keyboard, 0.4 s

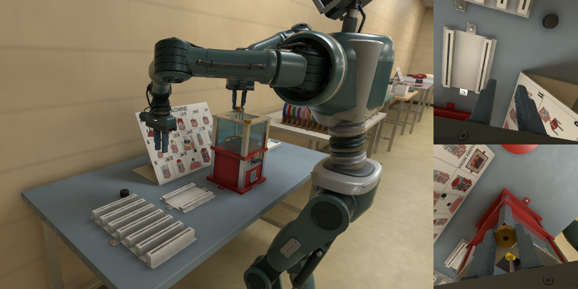R 107 240 1188, 1 100 0, 98 -1 20, 26. L -175 354 937, 1 100 1, -78 0 63, 26. Base. Camera 1255, 2 33 94, 100 -6 0

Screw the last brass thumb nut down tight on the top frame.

R> i1 e48 x26
